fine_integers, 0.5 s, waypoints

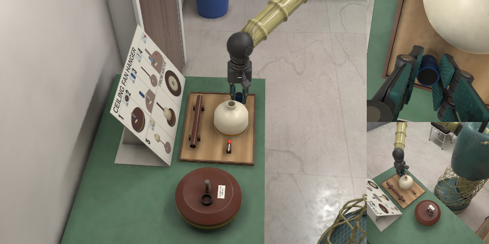R 701 0 55, 0 0 -100, 87 50 0, 24. Camera 176 955 1181, 42 -50 -76, -82 -57 -8
70051,35,5482,15710,27183,-69,2386

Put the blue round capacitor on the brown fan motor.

69938,217,8070,15709,27184,-70,16
